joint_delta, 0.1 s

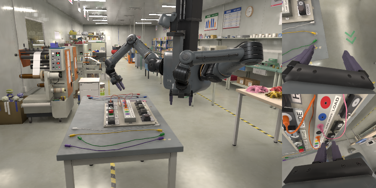R joints 11 128 -69 100 -50 74 -4, 119 -567 998, -5 72 -69, -96 14 22, 21. L joints 129 52 -116 127 -68 50 -157, 307 182 1068, -41 -29 -87, -57 82 0, 94. Torso joints 377. Base. Camera 1284 850 1408, -68 -69 -24, -71 70 1

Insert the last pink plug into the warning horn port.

R524512483509471471563500 B500500500
